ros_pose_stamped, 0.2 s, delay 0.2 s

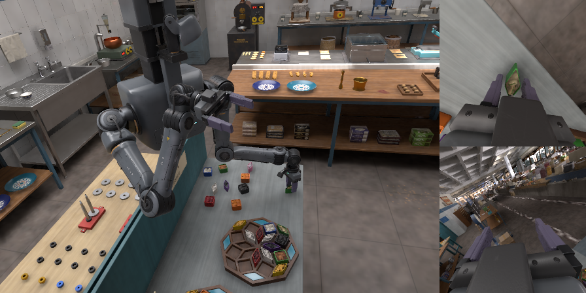R 502 -1 776, 95 30 -8, 27 -93 -26, 94. L 246 532 31, 0 0 -100, 97 -25 0, 43. Base. Camera 1066 -426 1143, -71 44 -55, 57 81 -8
right_pose: {position: {x: 0.5016, y: -0.0007, z: 0.7755}, orientation: {x: -0.734, y: -0.015, z: -0.651, w: 0.192}}
right_gripper: {position: 0.0940}
left_pose: {position: {x: 0.2458, y: 0.5324, z: 0.0306}, orientation: {x: 0.790, y: 0.613, z: 0.001, w: 0.002}}
left_gripper: {position: 0.0430}
base: {forward: 0.0000, left: 0.0000, turn_left: 0.000}

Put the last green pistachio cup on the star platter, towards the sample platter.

right_pose: {position: {x: 0.5016, y: -0.0008, z: 0.7758}, orientation: {x: -0.734, y: -0.015, z: -0.651, w: 0.192}}
left_pose: {position: {x: 0.2459, y: 0.5325, z: 0.0332}, orientation: {x: 0.790, y: 0.614, z: 0.002, w: 0.002}}
left_gripper: {position: 0.0255}
